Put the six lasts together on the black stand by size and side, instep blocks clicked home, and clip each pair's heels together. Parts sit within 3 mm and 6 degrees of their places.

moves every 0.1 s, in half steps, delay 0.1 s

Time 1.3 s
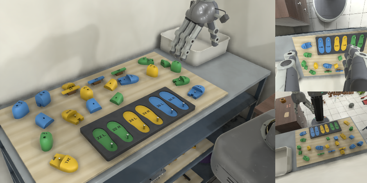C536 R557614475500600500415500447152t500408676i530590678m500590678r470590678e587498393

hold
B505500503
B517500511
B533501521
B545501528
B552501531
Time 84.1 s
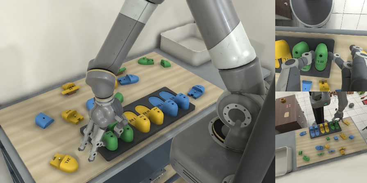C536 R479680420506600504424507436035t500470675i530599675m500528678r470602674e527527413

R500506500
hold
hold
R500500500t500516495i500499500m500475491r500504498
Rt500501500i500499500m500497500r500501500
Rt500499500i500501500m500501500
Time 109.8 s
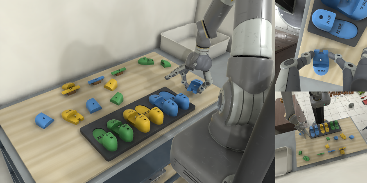C536 R568678503495600493414500551042t500466675i530626656m500532677r470626655e578534447

R445454469498410500500
R445462467498408500500
R445468467500408500500
R445478467500408500500
R449494468500414498500
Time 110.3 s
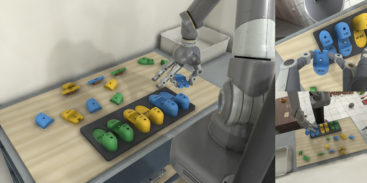C536 R553667495503600492406500467042t500466675i530626656m500532677r470626655e575527436

R465530481500442500500
R485562493498476500500
R498566500
R500550500500500502500
R498524498
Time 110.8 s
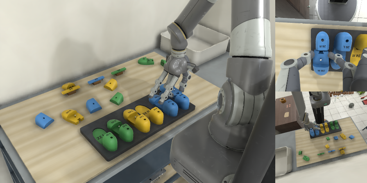C536 R547678491506600493424500436042t500466675i530626656m500532677r470626655e572530442

R500506498
hold
hold
R502500500502500500500
R503502496504502501500
R502502490506504501500
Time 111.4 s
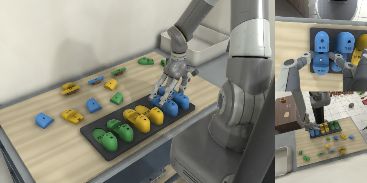C536 R547680491506600494424500435042t500466675i530626656m500532677r470626655e572532444

R502504490
R501506496
R500510500502500500500
R500510500
R500510498
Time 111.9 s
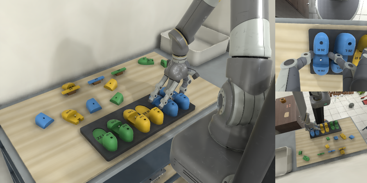C536 R547682490505600497422502437042t500466675i530626656m500532677r470626655e571531443

R500510500
R498510500i500500499m500465487
Ri500502497
Ri500501498
Rt500533486i500503497m500461485
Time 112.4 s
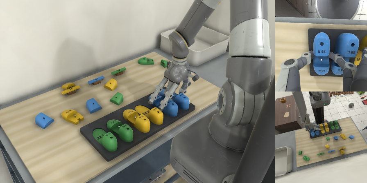C536 R547684490504600496423501437042t500469675i530625656m500535678r470626655e571533445

Ri500504497
Ri500502499m500459485
Ri500499501m500470491
Ri500499501
Rt500528488i500499501m500472492
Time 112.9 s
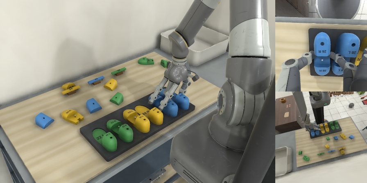C536 R547684490505600497423502437042t500471674i530626655m500536679r470626655e571532445

Rt500512496i500501500m500486497
Rt500498501m500498500
Rt500496501m500499500
Rt500495501m500501500
Rt500497500i500501499m500502500
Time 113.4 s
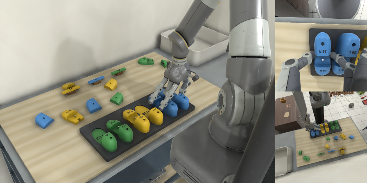C536 R547684490505600497422502437047t500469675i530626656m500539679r470626655e571532445

Rt500498500
hold
Rm500502500
Rm500502500
Rm500503500
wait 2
R500476498
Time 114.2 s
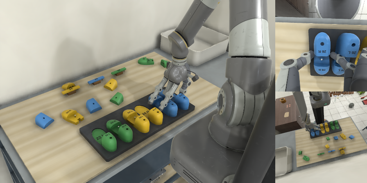C536 R547684489505600497422502437051t500466675i530625657m500541679r470626655e571532445

R500452498
R500436500t500496500i500501499m500498500r500499501
R500434502t500495500i500500499m500496499
R500458502t500495501
R500486500i500501499r500499501
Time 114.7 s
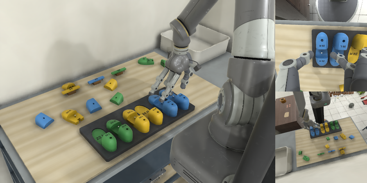C536 R547670490505600498423502437054t500463675i530623658m500540678r470626656e572526435

Ri500503498m500498500
Ri500503497
Rt500496500i500497502m500502500r500494506
Ri500483513r500481514
Rt500497500i500481514r500481514
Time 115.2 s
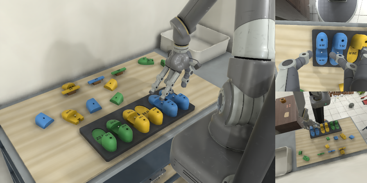C536 R547670489505600497422502437056t500460676i530622659m500538678r470623658e573525434

Ri500480513r500487510
Ri500479511r500491506
Ri500481509
Ri500483507r500494503
Ri500487504r500494503
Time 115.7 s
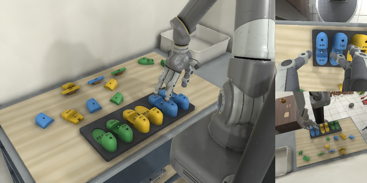C536 R547670489505600497422502437059t500458676i530591678m500540678r470601675e573525434

Ri500490502r500494503
Ri500492501r500493503
Ri500492501r500494502
Ri500491501r500495502
Ri500491501r500494502
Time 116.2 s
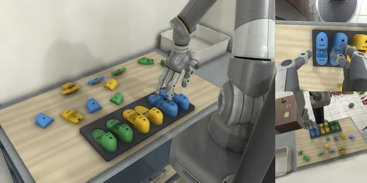C536 R547670489505600497422502437059t500458676i530575682m500540678r470591679e573525434

R499500504500502500500i500492500r500493502
R493502525498518502500i500493500
R484502552497536504500i500493499r500495501
R475506581499552506500i500493499r500494501e501534551
R467506598499564508500i500494499r500494501
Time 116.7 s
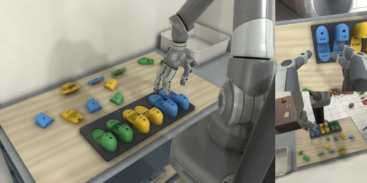C536 R545670497502600495412500453059t500457676i530563682m500540678r470582682e572528438

R466506603500570508500i500493499r500494500
R466506605502570509500i500493498r500494500
R464506603502570509500i500494498r500494500
R466506603504570509500i500494498r500493500
R466506605507572507500i500495498r500493500
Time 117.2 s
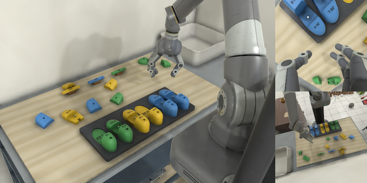C536 R535672526492600497402493517060t500457676i530553680m500540678r470572682e569541454

R464506605507572507500r500493500
R464506605509570506500r500493499
R464506603509570506500r500493499
R464504603509572504500r500493499
R464504603512570502500r500493499
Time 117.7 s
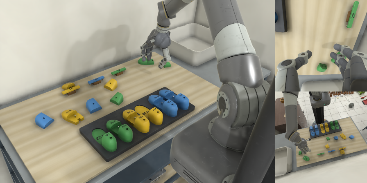C536 R525674554489599509435486575060t500457676i530548678m500540678r470561681e558555465

R463506599512566502500r500493498
R468506594510564502500r500493498
R473504576508552500500r500493498
R479504557508536500500
R488500530506520499500r500497499
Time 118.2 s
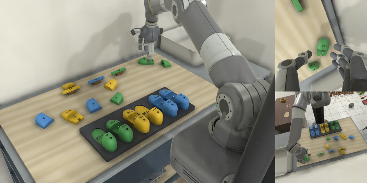C536 R516675578497598520485480597060t500457676i530548678m500540678r470551679e543577472

hold
R502498502
R502500502502500500500
hold
R500502500
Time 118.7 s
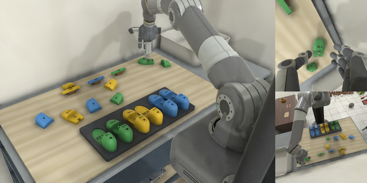C536 R515675581498597522491478597060t500457676i530548678m500540678r470548678e541583473

R498522500
R498546500
R498554500
R500544500
R500524500
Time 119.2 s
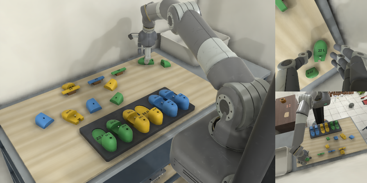C536 R515684581498597522491478597060t500457676i530548678m500540678r470548678e541587474

hold
hold
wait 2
Rt500508500m500492500
Rm500490500
hold
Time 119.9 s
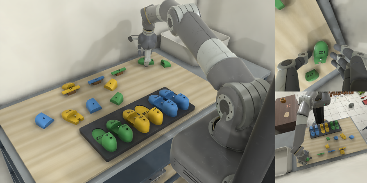C536 R515686581498597523491477597058t500458676i530548678m500539678r470548678e541589475

hold
hold
Rt500502499m500497500
Rt500503499
Rt500504499m500496500
Rt500505499m500495500
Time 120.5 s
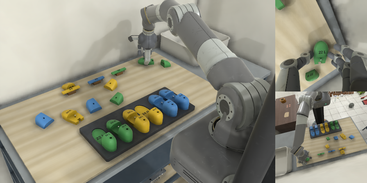C536 R515686581498597523491477597043t500465676i530548678m500531678r470548678e541589475

Rm500494499
Rt500505500
hold
R500500498
R503500486
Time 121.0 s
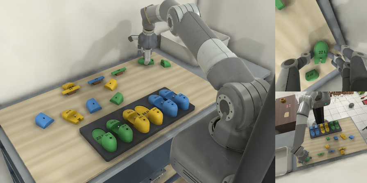C536 R515686581498597523491477597042t500466676i530548678m500531679r470548678e541589475

R503500472
R502500458t500499499m500499499
R501500449t500498499m500498499
R504498446t500498498m500497498
R504498448m500496498
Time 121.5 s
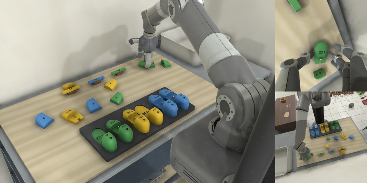C536 R516686571498597523491477597044t500464676i530548678m500532678r470548678e540576471

R504498456t500501499m500496498
R502500466t500502500m500497499
R501500482t500503501m500499501
Rt500503502m500501503
Rt500503502m500502503
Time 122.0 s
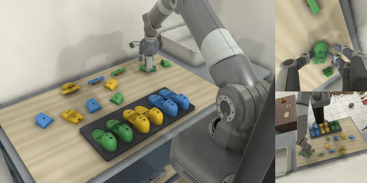C536 R517686563498597523491477597041t500465675i530548678m500529677r470548678e540566466

Rt500503502m500503503
Rt500492501m500513501
Rt500483500m500515500
Rt500482498m500512498
Rt500493499m500504498
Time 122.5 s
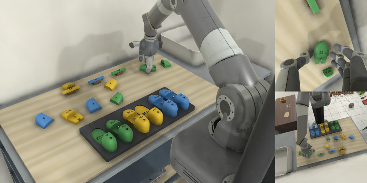C536 R517686563498597522491477597061t500458677i530548678m500542680r470548678e540566466

Rt500502499m500498499
Rm500496499
hold
Rt500503500
Rm500499500
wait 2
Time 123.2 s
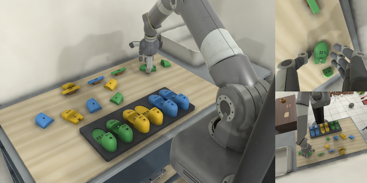C536 R517686563498597523491477597060t500457676i530548678m500541678r470548678e540566466

hold
R500480500
R502460500498500502500
R516452503487500504500
R531462508474502507500
R538482513468502508500
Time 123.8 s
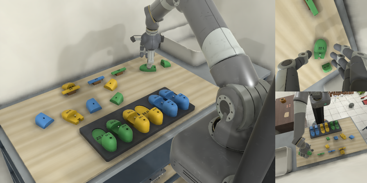C536 R519678563496599516491483598060t500457676i530548678m500541678r470548678e542564466

R532498512470502509500
R517504505482502507500
hold
R500500498
hold
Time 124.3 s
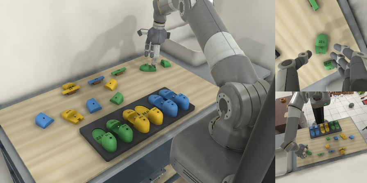C536 R524677564491600500493500600060t500457676i530548678m500541678r470548678e549576473

hold
hold
Ri500563489r500563489
Ri500575481r500574481
Rr500563478
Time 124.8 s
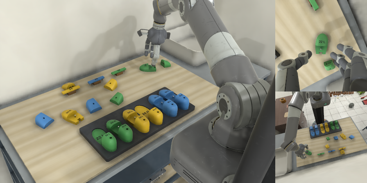C536 R524677564491600500493500600060t500457676i530579679m500541678r470579680e549576473

Ri500522487r500521487
Ri500508493r500509492
hold
Ri500509492
R500514500i500505496
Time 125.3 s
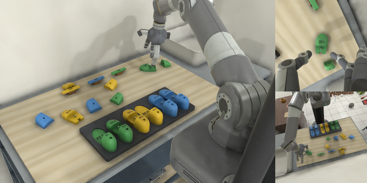C536 R524677564491600500493500600060t500457676i530621661m500541678r470623658e549576473

R500540500i500504496
R500554500i500501498
R500548500i500501499
R500532498
hold
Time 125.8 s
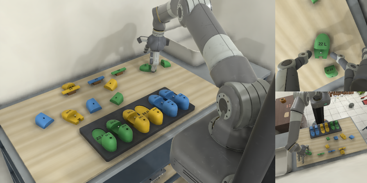C536 R524687564491600499493500600060t500457676i530625657m500541678r470624657e549581475

R500502500
hold
hold
Rt500509500m500492500
Rt500513500m500488500
Rm500488500
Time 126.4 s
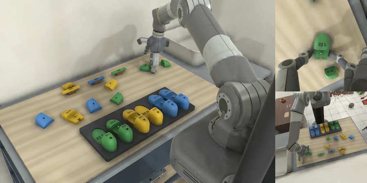C536 R524688564491600500493500600054t500460676i530625657m500537678r470624657e549582475

Rt500504499m500497500
Rt500510497i500497503m500485496r500498502
Rt500523491i500493506m500465485r500496504
Rt500535485i500493506m500448473r500493506
Rt500535485i500492506m500449473r500492506
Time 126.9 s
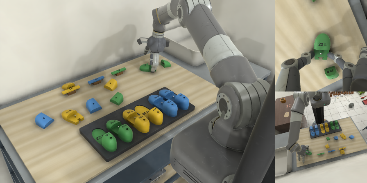C536 R524688564491600500493500600040t500467676i530621660m500531677r470622659e549581475

Rt500536485i500492506m500448473r500492506
Ri500492506r500492506
Ri500492505r500492505
Ri500492505r500492505
Ri500492505r500492505
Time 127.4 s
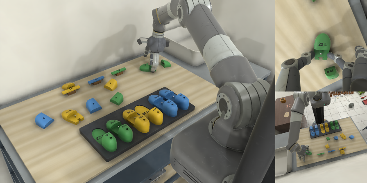C536 R524688564491600500493500600039t500468675i530609669m500531677r470609668e549582475

Ri500517487r500515489
hold
Ri500518486r500517487
Ri500508493r500509492
Rr500505496
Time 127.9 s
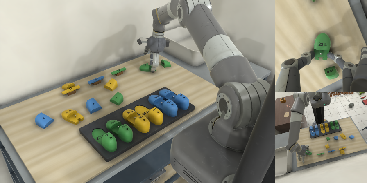C536 R524688564491600500493500600039t500468675i530624657m500531677r470623658e549582475

hold
hold
hold
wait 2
R500474498
R498450491500502500500
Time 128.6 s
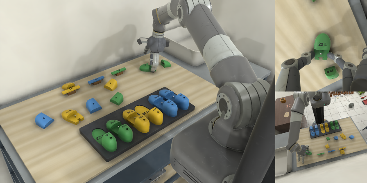C536 R524688564491600500493500600039t500468675i530626656m500531677r470627655e549582475

R485440462500508500500
R471446429500514500500
R461454405500518500500
R459460393498520500500
R458468388498522500500
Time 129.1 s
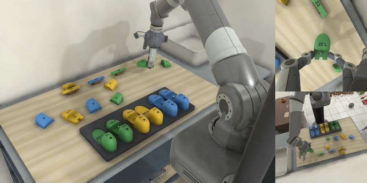C536 R519675551491600501503499600039t500468675i530626656m500531677r470627655e546560465

R456474388498522500500
R455476386498522500500
R455478386498522500500
R455480386498522500500
R455482386498520500500
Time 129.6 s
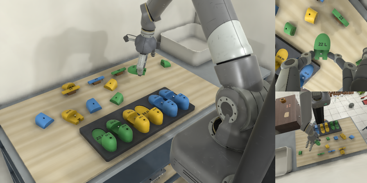C536 R507668520491600503524499597039t500468675i530626656m500531677r470627655e540538444

R455484386498522500500
R455486386498522500500
R457488386498522498500
R455488384498522500500
R455490386498522500500
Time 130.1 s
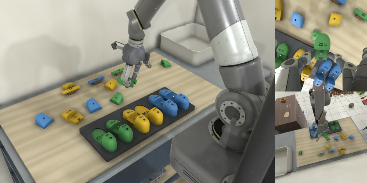C536 R495664488492600505545499590039t500468675i530626656m500531677r470627655e536527422

R455492386498522500500
R455494386498522500500
R455496384498522500500
R455500386498522500500
R455506386500522500500
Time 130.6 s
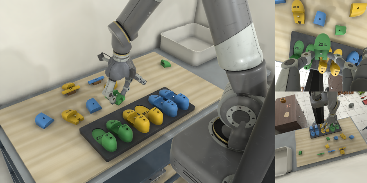C536 R483662456493600506563499578039t500468675i530626656m500531677r470627655e535521404

R454516387500522500500
R457526392498520500500e476506467
R473550430498514500500
R489570471
R497570493498502502500
